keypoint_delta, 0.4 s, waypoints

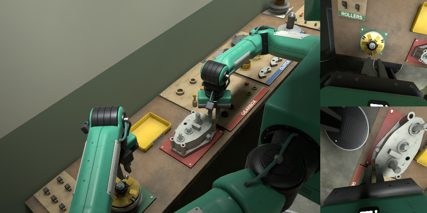R 116 801 793, 0 100 -1, -99 0 11, 12. L -176 705 512, 0 100 1, 66 0 75, 19. Base. Camera 880, -7 67 74, 99 10 0

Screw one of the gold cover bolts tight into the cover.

R499500500516499499486499501 L500500500500500500500500500 B500500500
